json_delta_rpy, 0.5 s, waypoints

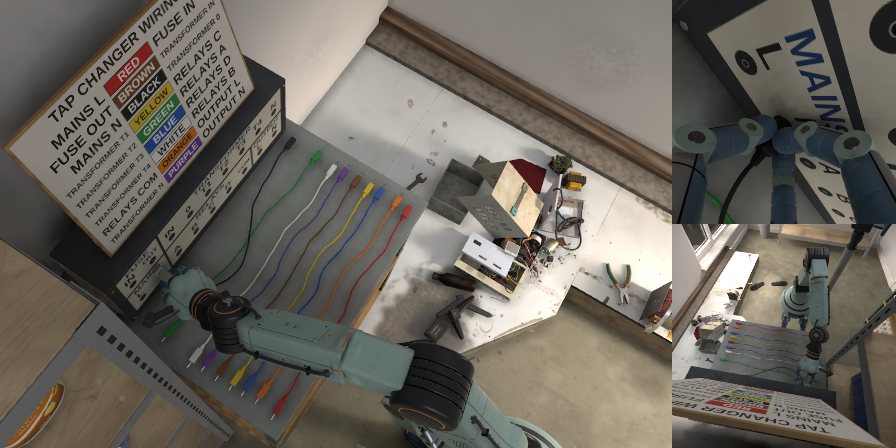R 711 63 63, 78 -11 -62, 28 -82 50, 3, tips 0 -15 145, 0 0 139, -12 7 145. Base. Camera 298 244 1246, 16 -36 -92, -84 -54 7

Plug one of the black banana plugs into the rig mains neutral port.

{"arm": {"position": {"x": -19.1, "y": 0.4, "z": 9.2}, "rotation": {"roll": 0.0, "pitch": 0.0, "yaw": -0.1}, "grip": 0.07, "thumb": {"thumb_x": 0.0, "thumb_y": -3.6, "thumb_z": 0.0}, "index": {"index_x": 3.7, "index_y": 2.2, "index_z": 1.2}, "middle": {"middle_x": -4.5, "middle_y": 0.6, "middle_z": 0.2}}, "base": {"forward": -0.6, "left": -0.4, "turn_left": 0.0}}
